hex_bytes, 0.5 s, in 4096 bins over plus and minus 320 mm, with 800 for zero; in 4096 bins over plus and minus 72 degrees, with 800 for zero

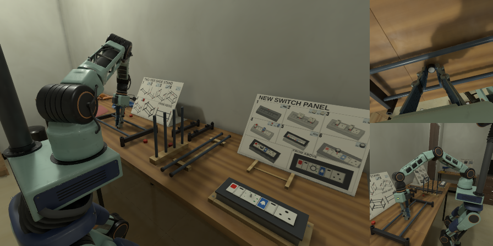R -411 419 1049, -15 97 -18, 75 -1 -66, 25. Base. Camera 445, 0 36 93, 100 -1 0

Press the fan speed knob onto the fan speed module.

7D6807745800800800E66800800800
